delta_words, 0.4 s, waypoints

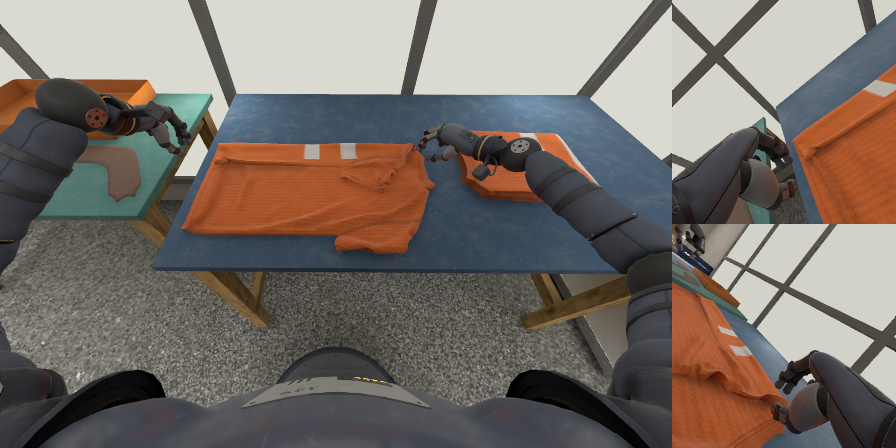R 258 438 556, -38 82 43, -55 -57 61, 18, tips 15 30 124, 24 64 126, 6 64 125, -10 40 66, -21 39 59. L -375 363 484, 0 98 18, 0 18 -98, 20, tips 15 -29 124, 24 -65 126, 7 -64 125, -10 -41 66, -21 -39 59. Base. Head 0 55. Camera 1316, 0 82 57, 100 0 0

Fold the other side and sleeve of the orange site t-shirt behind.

R right 20 up 41 near 94 tipnear 18 cw 20 tipright 8t500499500i500500500m500500500r500500500l500500500 L right 0i500500500r500500500l499500500 B500500500
